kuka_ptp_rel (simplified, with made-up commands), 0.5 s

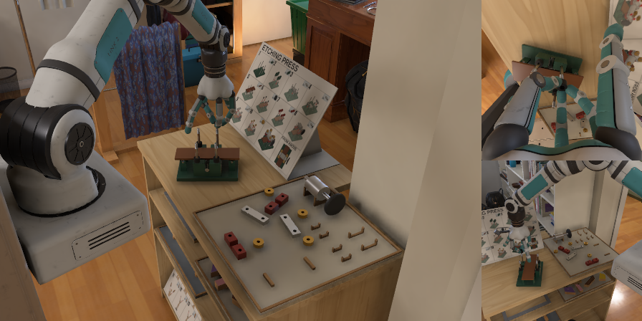R joints -29 53 77 0 50 109, 622 311 147, 0 0 -100, 17 -98 0, 12, tips 0 -13 145, 95 -30 143, 8 12 145, -8 11 146, -90 -29 145. Torso joints 742. Base. Camera -127 -704 842, 53 64 -55, 77 -64 -1

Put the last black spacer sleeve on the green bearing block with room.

PTP_REL {A1 -0.02, A2 0.83, A3 -0.09, A4 0.00, A5 -0.74, A6 0.02}
GRIP(0.0)
